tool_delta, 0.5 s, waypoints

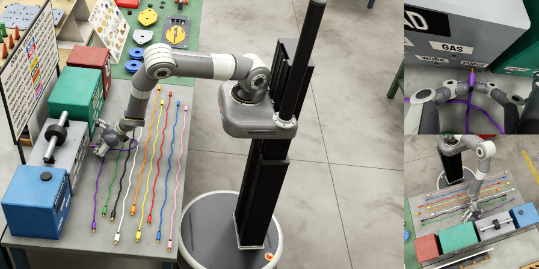R -339 1452 1459, -63 77 13, 3 -14 99, 7, tips 0 -17 157, 30 126 156, 0 14 161, -30 126 155. Base. Camera 1490, 6 67 74, 100 -9 0

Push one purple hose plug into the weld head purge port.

R510501508500500500493t500516490i500500500m500473481r500500500 B500500499
